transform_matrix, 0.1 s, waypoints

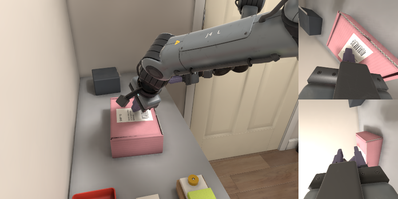R 373 -236 148, 99 -6 -14, -14 1 -99, 37. L 490 -134 93, 17 -53 -83, -30 78 -56, 0. Camera 581 469 497, -18 -83 -52, -98 21 0
right matrix: -0.061 -0.141 0.988 0.373 -0.998 0.007 -0.061 -0.236 0.001 -0.990 -0.141 0.148; gripper: 0.037
left matrix: -0.939 -0.297 0.175 0.490 -0.344 0.776 -0.529 -0.134 0.022 -0.557 -0.830 0.093; gripper: 0.000

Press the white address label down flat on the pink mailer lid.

right matrix: -0.061 -0.141 0.988 0.373 -0.998 0.008 -0.060 -0.235 0.001 -0.990 -0.141 0.147
left matrix: -0.936 -0.305 0.175 0.465 -0.350 0.773 -0.529 -0.133 0.026 -0.557 -0.830 0.088
